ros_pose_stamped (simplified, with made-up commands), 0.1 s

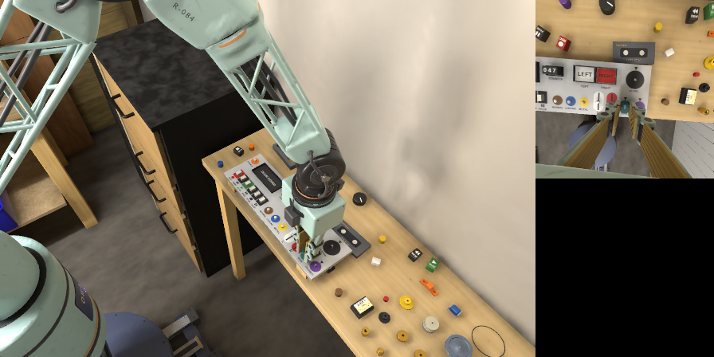R 663 -262 69, 0 0 -100, -3 -100 0, 20. Base. Camera 331 -625 947, 33 54 -78, 84 -55 -2
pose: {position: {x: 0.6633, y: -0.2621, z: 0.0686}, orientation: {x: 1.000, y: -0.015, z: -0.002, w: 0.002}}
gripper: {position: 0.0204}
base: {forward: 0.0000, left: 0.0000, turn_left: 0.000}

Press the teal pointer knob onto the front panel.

pose: {position: {x: 0.6634, y: -0.2621, z: 0.0635}, orientation: {x: 1.000, y: -0.016, z: -0.003, w: 0.003}}
gripper: {position: 0.0117}
base: {forward: 0.0001, left: 0.0000, turn_left: 0.000}
